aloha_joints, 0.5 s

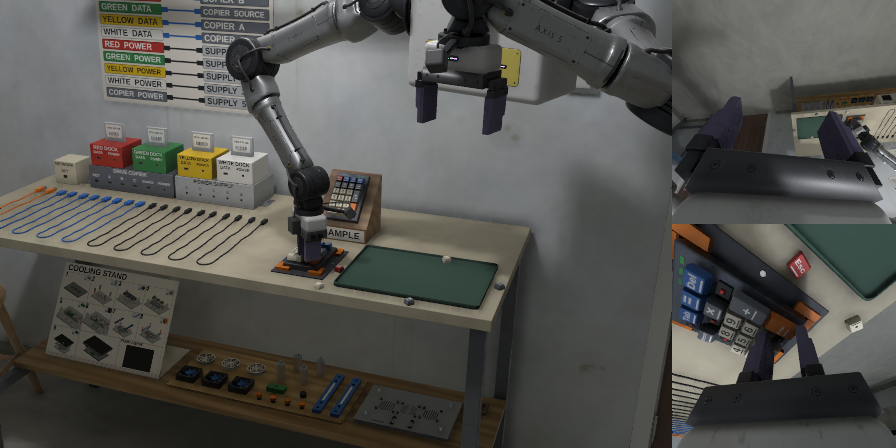R joints 25 70 -105 114 17 -44 -70, 135 -375 49, 0 0 -100, 46 89 0, 30. L joints 77 41 -58 102 85 -115 57, 523 225 537, 0 0 -100, 0 -100 0, 94. Torso joints 587. Base. Camera 1516 783 800, -74 -58 -35, -62 79 1
[1.348, 0.709, -1.009, 1.779, 1.481, -2.009, 1.002, 1.00, 0.445, 1.214, -1.830, 1.984, 0.293, -0.764, -1.218, 0.32, 0.587, 0.000, 0.000, 0.000]

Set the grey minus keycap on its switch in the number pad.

[1.350, 0.709, -1.009, 1.778, 1.481, -2.010, 1.001, 1.00, 0.362, 1.176, -1.779, 2.100, 0.212, -0.917, -0.988, 0.29, 0.587, 0.000, 0.000, 0.000]
